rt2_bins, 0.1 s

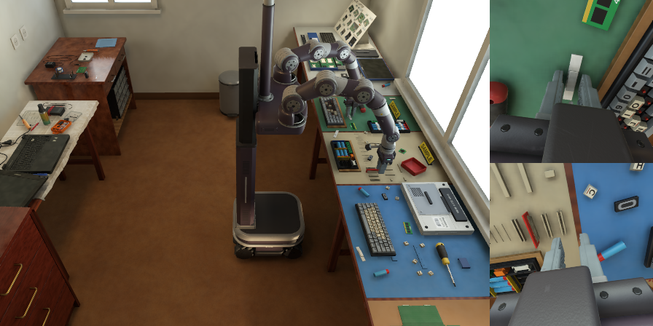R 521 -253 96, 0 1 -100, 1 -100 -1, 24. L 505 344 18, -1 0 -100, -99 -15 1, 24. Base. Camera -176 -1720 1435, 1 75 -66, 100 -1 0

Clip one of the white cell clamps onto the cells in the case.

0 128 128 128 128 128 128 190 128 128 128 128 128 128 255 128 128 128
